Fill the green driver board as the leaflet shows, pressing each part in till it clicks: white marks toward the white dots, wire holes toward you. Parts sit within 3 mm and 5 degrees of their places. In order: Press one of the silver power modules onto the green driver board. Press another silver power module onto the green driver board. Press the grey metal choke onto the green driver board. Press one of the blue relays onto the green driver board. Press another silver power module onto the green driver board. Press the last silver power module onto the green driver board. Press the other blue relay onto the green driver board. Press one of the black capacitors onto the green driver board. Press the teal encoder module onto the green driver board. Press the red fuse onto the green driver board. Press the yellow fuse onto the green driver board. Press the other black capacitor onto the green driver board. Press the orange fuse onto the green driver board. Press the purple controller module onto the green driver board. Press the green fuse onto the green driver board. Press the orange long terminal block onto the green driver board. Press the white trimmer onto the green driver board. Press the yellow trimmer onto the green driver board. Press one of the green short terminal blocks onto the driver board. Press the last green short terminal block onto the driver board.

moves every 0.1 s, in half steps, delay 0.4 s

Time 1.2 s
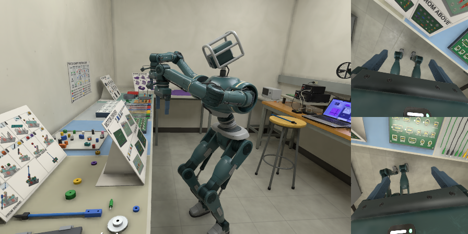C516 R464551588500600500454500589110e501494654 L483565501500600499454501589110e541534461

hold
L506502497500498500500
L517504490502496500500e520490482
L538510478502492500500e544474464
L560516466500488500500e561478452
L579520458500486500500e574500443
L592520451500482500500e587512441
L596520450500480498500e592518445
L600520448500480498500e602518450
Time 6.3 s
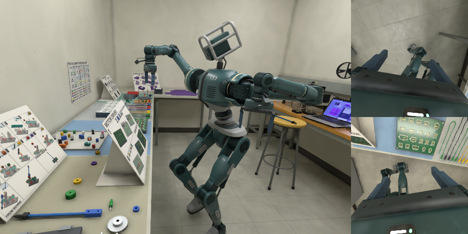C516 R454540578499600500452500588110e492482646 L589568449500600500406500534110e660530472

B563511518
B559510516
B552509514
B543508512
B532506510
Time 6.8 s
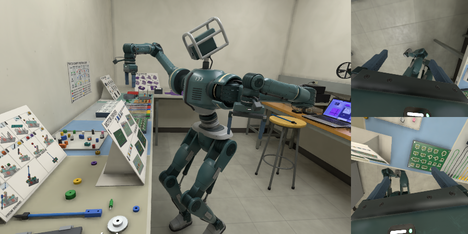C516 R430540551500600500447500585110e461482620 L572568431500600500404500529110e640530456

B521504506
hold
hold
hold
hold
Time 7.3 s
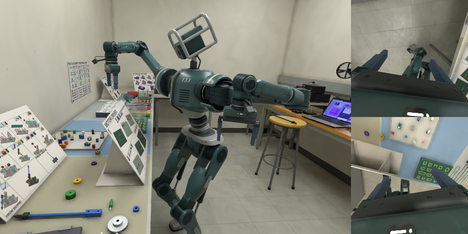C516 R409540526500600500443500582110e438482597 L557568413500600501403500524110e624530443

hold
hold
hold
E499500
E483501
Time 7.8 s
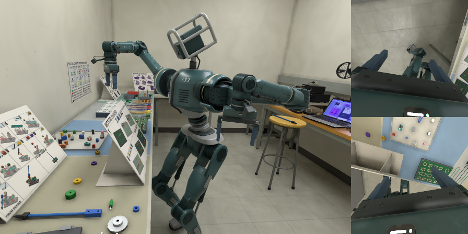C516 R409540525500600500443500582110e436482596 L557568413500600500403500524110e623530442

E455502
E422504
E399505
E395505
E413504
E445503
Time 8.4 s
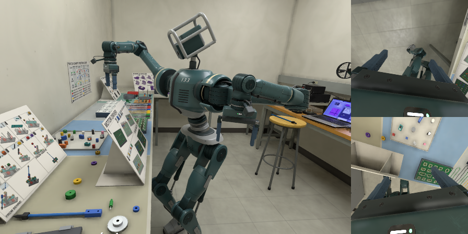C516 R409540525500600500443500582110e436482596 L557568413500600500403500524110e623530442

hold
hold
hold
hold
hold
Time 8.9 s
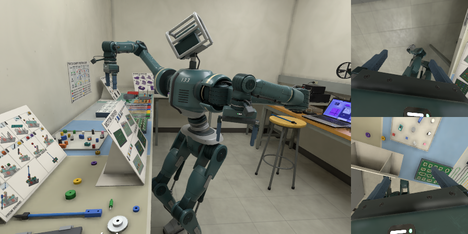C516 R409540525500600500443500582110e436482596 L557568413500600500403500524110e623530442

hold
R505502513500504500500
R509504531500508500500
R514514559500516500500
R519528584502522499500
R525546601501526497500
R526560605499528498500
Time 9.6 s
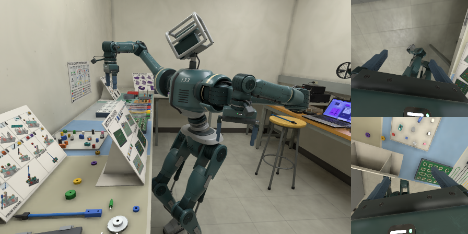C516 R409540526500600500443500582110e436482597 L557568412500600500403500524110e623530442

R521552578500522500500
R513534544502512499500
R508520529504508499500
R507518527502508499500
R507520525502506499500e496562512
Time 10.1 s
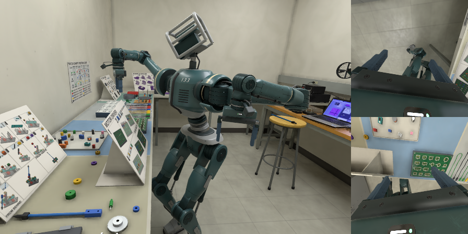C516 R414549548500600499462501592110e441501619 L557568413500600500403500524110e623530442

R507520525502506499500e519516517
R507518527502506499500e544468523
R508518529500508500500
R509522531500508500500
R513534555500514500500
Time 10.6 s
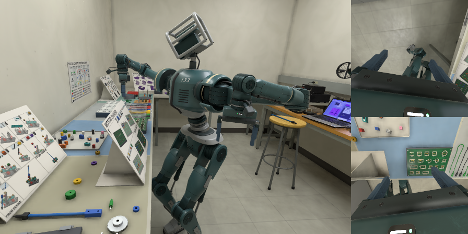C516 R417556557500600499470501595110e441521626 L557568413500600500403500524110e623530442

R520546582500522500500
R518548589500528500500
R509540573500532500500
R485528535502534499500
R460520489503534501500
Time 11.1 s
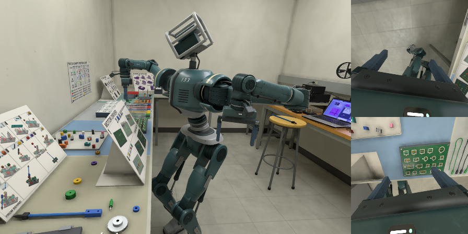C516 R419562567500600500478500598110e457510632 L557568413500600500403500523110e623530442

R436520444503534501500
R422520415502536499500
R421520407500536500500
R430518414500532500500
R435516423501528502500e394666433
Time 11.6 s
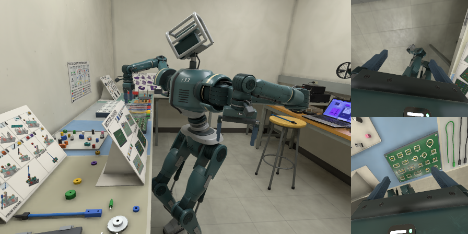C516 R418571580500600500507500600110e468504633 L557568413500600500403500524110e623530442

R429516417501530502500e402646403
R419516401501532502500e411596385
R414518394501536502500e423546383
R415518396501536504500e436506391
R412516395501536504500e442480389
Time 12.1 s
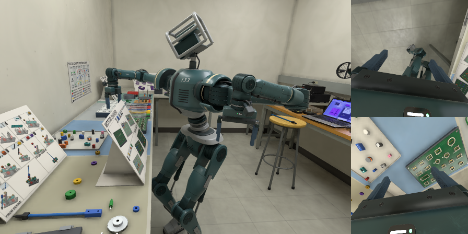C516 R398576559501600500537500593110e435535622 L557568413500600500403500524110e623530442

R409516396501536504500e453482383
R409516398501538504500e464490373
R413518401499536504500
R420514411499532504500
R431510423499528504500
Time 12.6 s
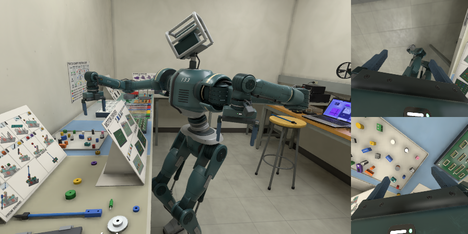C516 R376581532501600500565499576110e414547592 L557568413500600500403500524110e623530442

R445508441499522504500
R464504464499514504500
R477500483
R488498496499502503500
hold
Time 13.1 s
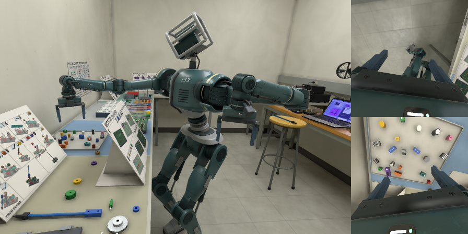C516 R354586507501600500586499551110e408543557 L557568413500600500403500524110e623530442

hold
hold
R498504507500502500460
R497510516500504500460
R494528532500508500460
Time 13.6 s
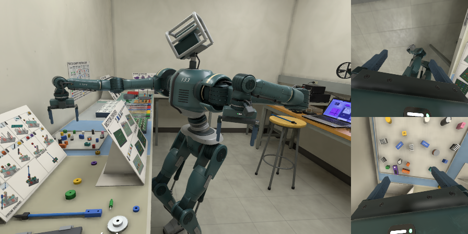C516 R349587502500600500589500545110e410539546 L557568413500600500403500524110e623530442

R492548545500510500460
R494566549500512500460
R494574544500512500460
R496558531500508500460
R498534518500504500460
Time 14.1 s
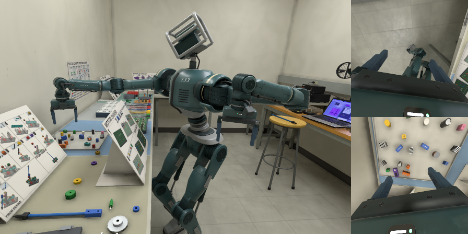C516 R349589506500600500590500543089e409541549 L557568413500600500403500524110e623530442

R500516506
R501508504
hold
hold
hold
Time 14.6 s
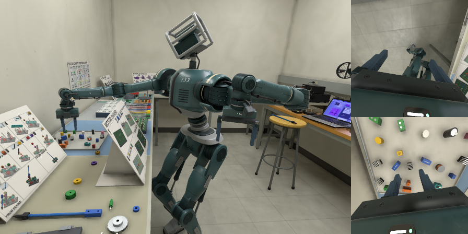C516 R347604515500600500594500535049e409549557 L557568413500600500403500524110e623530442

R499524504500498500500
R501544508498496501500
R501538508
R499516504
R500504500
